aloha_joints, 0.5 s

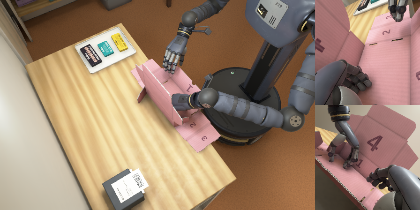R joints -2 22 -13 127 33 -54 -1, 475 -108 835, 34 33 -88, 79 41 46, 88, tips 15 -5 124, 21 98 125, 4 98 126, -13 99 122, -28 97 106. L joints 49 30 -57 91 60 -60 -2, 567 58 797, -3 -6 -100, -65 76 -3, 35, tips 17 -23 124, 21 -73 125, 4 -73 125, -12 -75 121, -27 -77 109. Torso joints 634. Base. Camera 938 506 1891, -24 -41 -88, -86 52 -1
[0.862, 0.526, -0.991, 1.584, 1.054, -1.052, -0.030, 0.36, 0.017, -0.023, 0.124, 0.021, -0.073, 0.125, 0.004, -0.073, 0.125, -0.012, -0.075, 0.121, -0.027, -0.077, 0.109, -0.031, 0.381, -0.223, 2.223, 0.570, -0.949, -0.020, 0.92, 0.015, -0.005, 0.124, 0.021, 0.098, 0.125, 0.004, 0.098, 0.126, -0.013, 0.099, 0.122, -0.028, 0.097, 0.106, 0.634, 0.000, 0.000, 0.000]

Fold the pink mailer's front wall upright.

[0.841, 0.526, -0.996, 1.561, 1.058, -1.026, -0.053, 0.39, 0.015, -0.021, 0.125, 0.021, -0.073, 0.125, 0.004, -0.073, 0.125, -0.012, -0.075, 0.121, -0.028, -0.077, 0.109, 0.045, 0.219, -0.344, 2.149, 0.414, -0.971, -0.011, 0.92, 0.016, -0.005, 0.124, 0.021, 0.098, 0.125, 0.004, 0.098, 0.126, -0.013, 0.100, 0.122, -0.027, 0.099, 0.106, 0.633, 0.000, 0.000, 0.000]
